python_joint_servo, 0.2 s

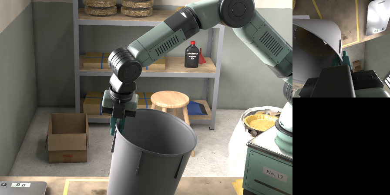R joints -48 41 10 83 -25 57 -60, 373 400 274, 23 -11 -97, 76 64 11, 11. Camera -478 1250 865, 61 -70 -38, -74 -67 4
arm.servo_j([-0.845, 0.710, 0.172, 1.442, -0.436, 1.002, -1.046])
arm.gripper.move(0.011)

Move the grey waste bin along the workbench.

arm.servo_j([-0.862, 0.755, 0.216, 1.378, -0.455, 1.034, -1.151])
arm.gripper.move(0.000)
